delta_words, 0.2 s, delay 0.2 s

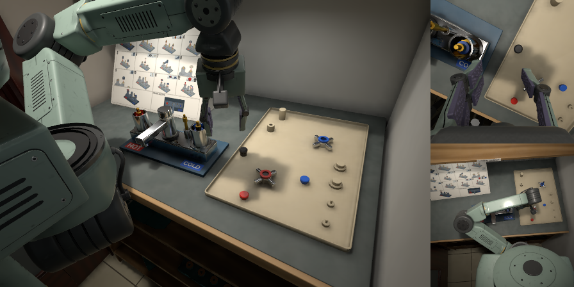R -1 274 446, 1 97 23, 100 0 -6, 60. Base. Camera 403, -5 59 81, 100 9 0

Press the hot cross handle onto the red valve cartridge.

R right 58 down 53 near 41 tipnear 10 cw 9 tipleft 1
